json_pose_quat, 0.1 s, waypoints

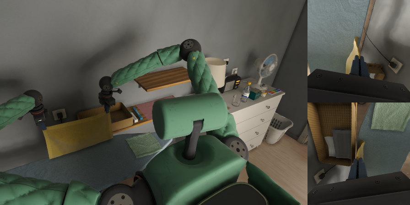R 785 51 245, 14 3 -99, -95 -29 -15, 3. L 784 414 246, 15 -3 -99, 99 0 15, 3. Base. Camera -256 344 975, 72 -45 -53, -50 -86 4
{"right": {"position": [0.785, 0.051, 0.245], "rotation": [0.057, -0.800, 0.595, -0.048], "gripper": 0.003}, "left": {"position": [0.784, 0.414, 0.246], "rotation": [0.063, 0.706, 0.704, 0.040], "gripper": 0.003}, "base": [0.000, 0.000, 0.000]}

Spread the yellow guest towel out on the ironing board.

{"right": {"position": [0.765, 0.050, 0.230], "rotation": [0.060, -0.825, 0.559, -0.059], "gripper": 0.000}, "left": {"position": [0.764, 0.414, 0.231], "rotation": [0.062, 0.706, 0.705, 0.012], "gripper": 0.000}, "base": [0.000, 0.001, 0.000]}
